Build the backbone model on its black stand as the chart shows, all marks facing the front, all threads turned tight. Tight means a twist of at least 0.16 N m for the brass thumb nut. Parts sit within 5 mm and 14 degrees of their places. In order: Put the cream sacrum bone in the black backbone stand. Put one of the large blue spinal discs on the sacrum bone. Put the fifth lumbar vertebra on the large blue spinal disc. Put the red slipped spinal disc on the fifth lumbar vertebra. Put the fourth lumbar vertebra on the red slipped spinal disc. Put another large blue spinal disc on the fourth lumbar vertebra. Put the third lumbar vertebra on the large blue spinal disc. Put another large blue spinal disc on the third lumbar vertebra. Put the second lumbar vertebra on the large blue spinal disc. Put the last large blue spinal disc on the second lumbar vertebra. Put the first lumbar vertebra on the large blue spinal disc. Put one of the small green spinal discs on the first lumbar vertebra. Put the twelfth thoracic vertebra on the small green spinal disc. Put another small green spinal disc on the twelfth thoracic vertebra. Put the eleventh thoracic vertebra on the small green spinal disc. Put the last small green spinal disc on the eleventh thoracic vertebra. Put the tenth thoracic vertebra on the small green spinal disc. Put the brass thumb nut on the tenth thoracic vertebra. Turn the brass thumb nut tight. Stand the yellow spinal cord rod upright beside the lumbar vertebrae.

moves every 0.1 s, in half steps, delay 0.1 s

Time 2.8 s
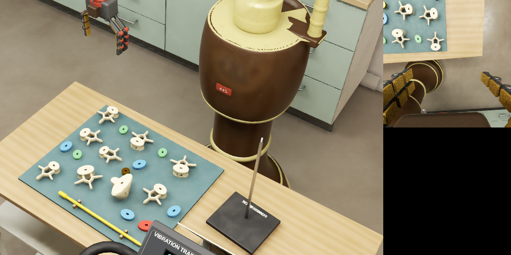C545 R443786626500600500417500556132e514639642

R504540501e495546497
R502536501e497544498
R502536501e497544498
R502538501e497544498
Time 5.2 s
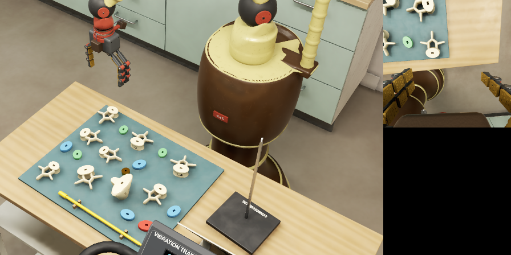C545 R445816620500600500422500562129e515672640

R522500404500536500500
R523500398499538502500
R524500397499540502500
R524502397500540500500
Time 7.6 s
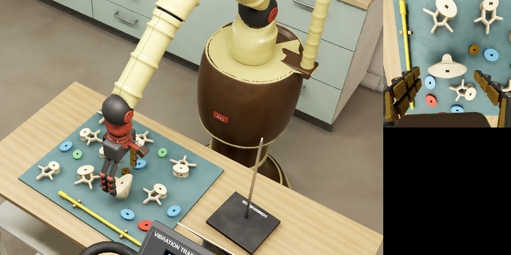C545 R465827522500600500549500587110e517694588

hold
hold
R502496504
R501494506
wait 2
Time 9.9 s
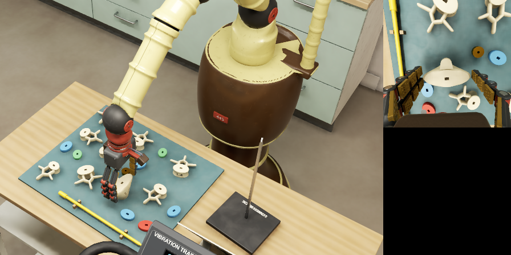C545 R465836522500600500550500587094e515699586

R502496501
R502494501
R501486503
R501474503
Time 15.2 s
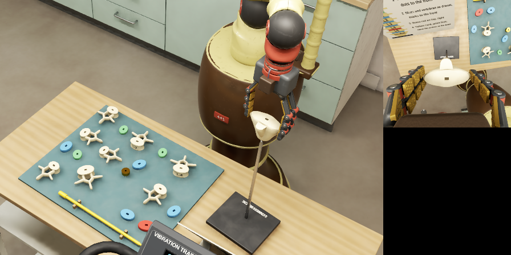C545 R559745504500600500422500563093e565662608

R501512506
hold
hold
hold
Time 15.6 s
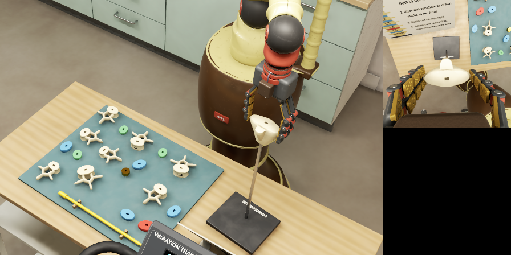C545 R559748504500600500422500563093e565662608

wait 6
R498508503
R498524503
R499546504
R501560503
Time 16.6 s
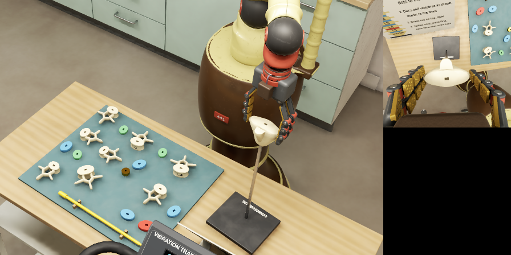C545 R559752504500600500422500563093e565663607

R501566506495500504500
R501564506490500508500
R503562507481500514500
R503564507475500520500
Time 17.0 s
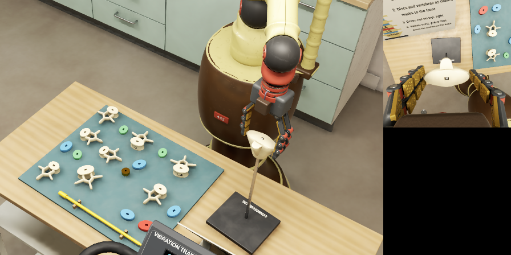C545 R559764504497600497422500563093e566664607

R503568507470498524500
R502568508470498524500
R503566507472500520500
R503562507477500516500
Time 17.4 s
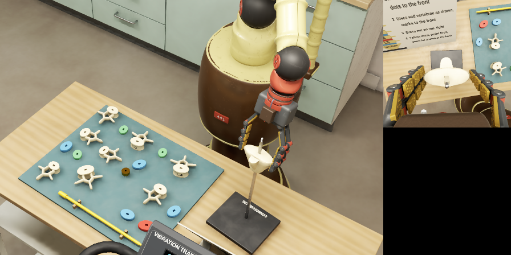C545 R559778504482596479422499563093e569663612

R503570507486498510500
R504584505492498505500
R504600505
R504608505500500500500
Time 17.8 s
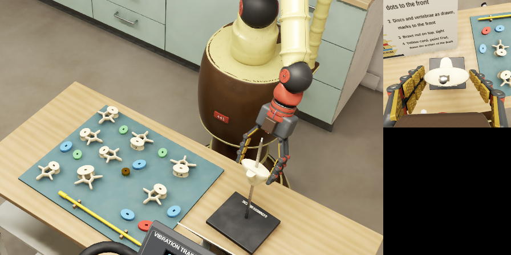C545 R559793504474591468422500563092e571667610

R504610505e504550431
R503610507e504552431
R503602507
R503590507
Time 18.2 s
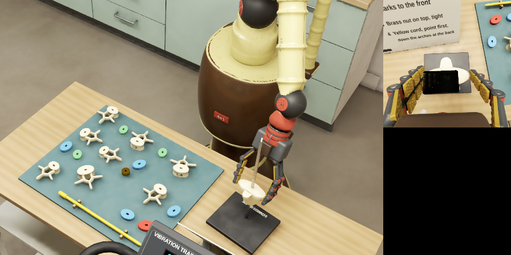C545 R559819504473591468422499563092e573679595

R503566507
R503546507
R503528507
R503522507501500498514
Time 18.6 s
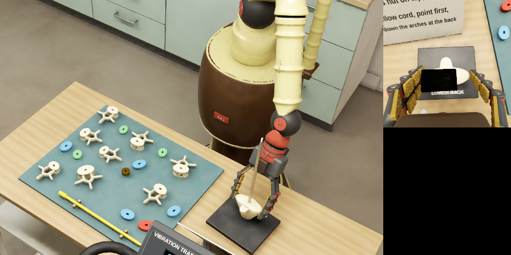C545 R559831504473591468422499563092e573685591

hold
hold
R503498507
hold
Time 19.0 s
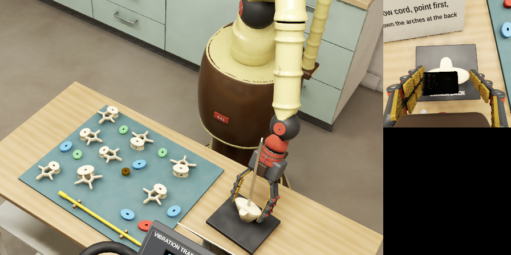C545 R560834505474591469422499563096e573687589

hold
hold
hold
hold
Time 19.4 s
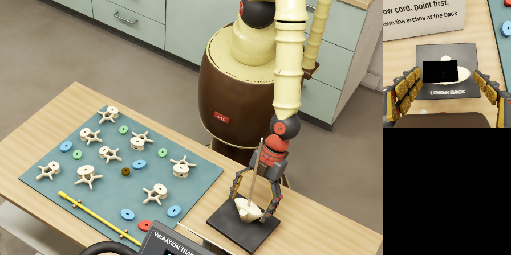C545 R560834505474591469422500563106e573687589

hold
R508492513
R517484525
R533472545498498499500
R543462559500496500500
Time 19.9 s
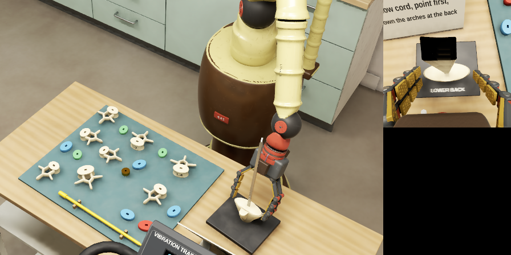C545 R561833507474591469422500563106e574686591

R538452558504488498500
R522448547509480494500
R498448529513472492500
R484452518515468491500
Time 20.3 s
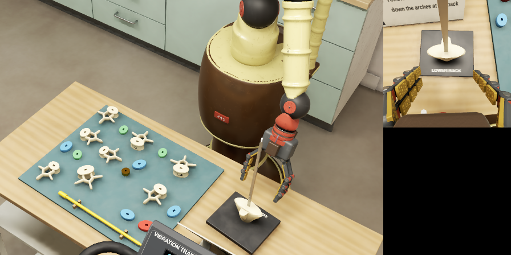C545 R568825517478592468418500557107e575677602

R469458511515466491500
R458462509514466493500
R444468509516466494500
R434470507515464495500
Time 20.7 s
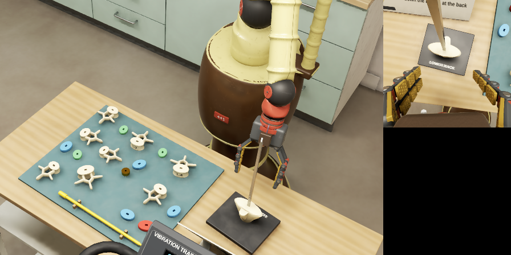C545 R563816520490596473407500536106e569668603

R420476505515464495500
R410480506516462498500
R406488501514462500500
R407496497512462500460
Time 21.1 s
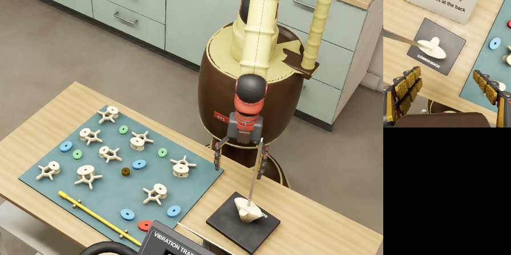C545 R548812521499598482401501511106e560666603

R408508491511462502460
R409516486511460502460
R413528479509460504500
R415536473508462503500
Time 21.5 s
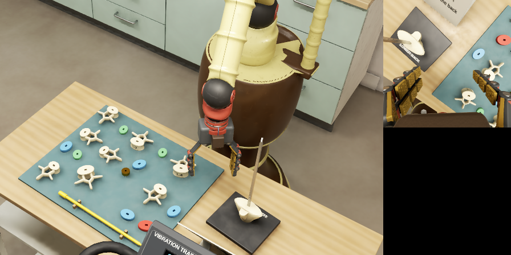C545 R529813519503600490401501483106e550671597

R421546468507462504460
R425552465506460506466
R437558469506462506500
R450560475504464505500
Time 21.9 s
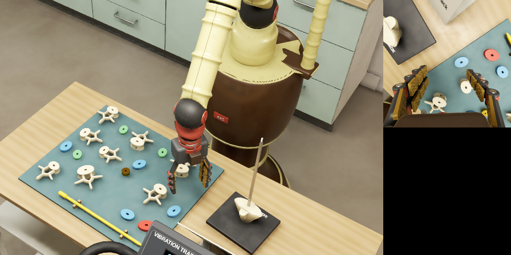C545 R511824511502600498411501453073e538685582

R468552484502472504500
R484538495501482503500
R497520501498490503500
hold
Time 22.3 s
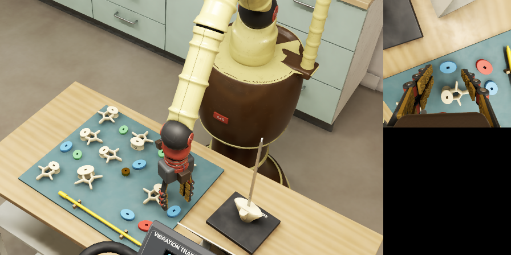C545 R505834508501600501420502440061e535691577

hold
hold
hold
hold
R499506502500498500500
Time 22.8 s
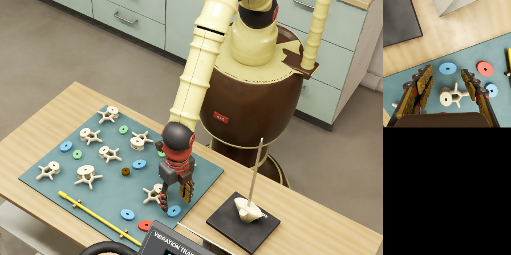C545 R505835508500600500422500438061e535692577

R497518501500494500500
R496534502500492500500
R496540502500494500500
R499534502
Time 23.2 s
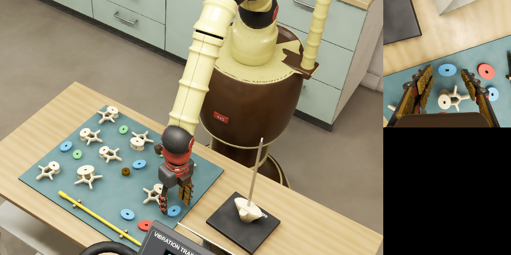C545 R505839508500600500424500435061e534694575

R501520503
R501506503
hold
R499496502
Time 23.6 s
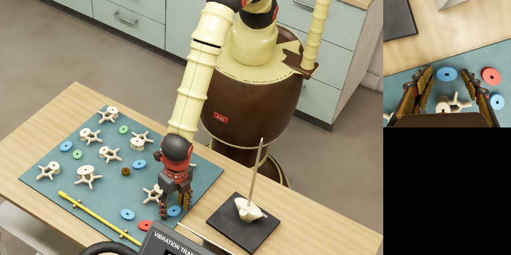C545 R505844508500600500424500435061e533698573

R501498503500500500480
hold
hold
hold
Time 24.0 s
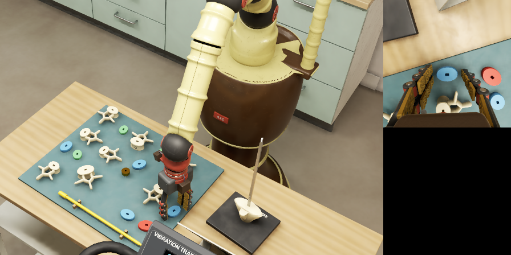C545 R505845508500600500424500435061e533698573

hold
hold
R499496502
hold
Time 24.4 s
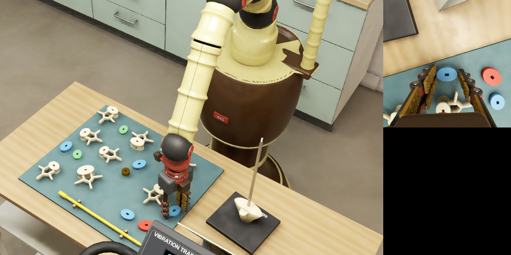C545 R505844508500600500424500435045e533698573

R499490502
R501480503500500500495
R499462502
R501446503
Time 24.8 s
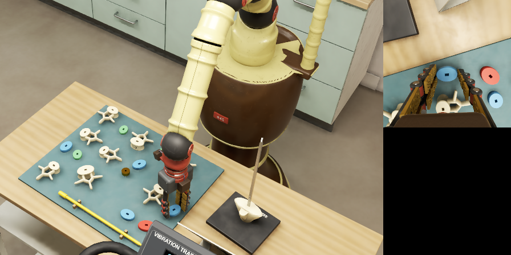C545 R505841507500600500424500435045e534696574

R499444504
R499454504
R499472502
hold
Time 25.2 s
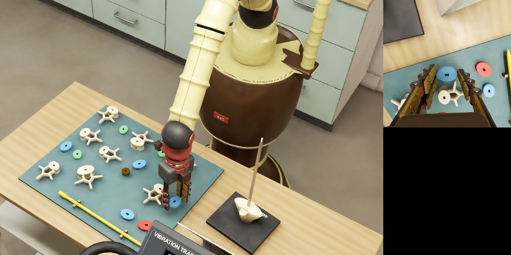C545 R505833508500600500424500435045e535691577

hold
hold
hold
R504482505498504499500
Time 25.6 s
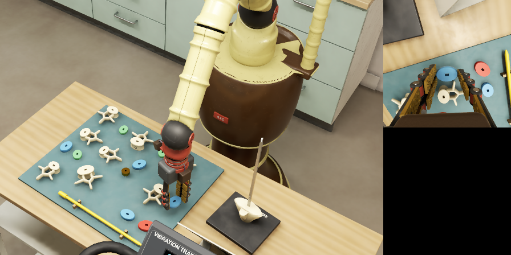C545 R505832507500600501424500435045e535691577

R509464504498510499500
R519434500499520502500
R526412500502530501500
R532392499500536500500
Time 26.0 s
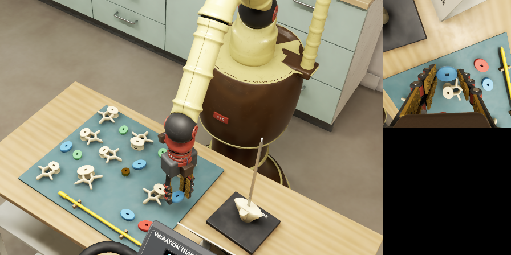C545 R507824507500600500418499442045e537687580

R533386500501540498500
R536384500500540500500
R534384498500540500500
R533384500501540498500
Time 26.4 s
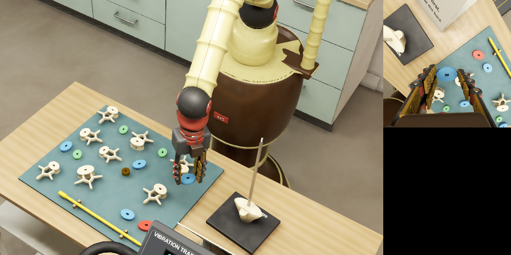C545 R514802507499600499406499467045e544676589

R533382500501540498500
R533382500501540498500
R536384500500540500500
R536384500502542501500
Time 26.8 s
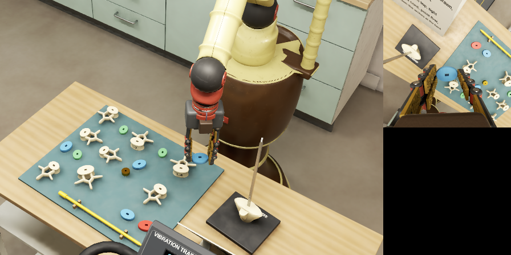C545 R522779507500600499400500494045e550668598

R538386501503542499500
R544394498501540498500
R552406498500540500500
R562424497500542500500
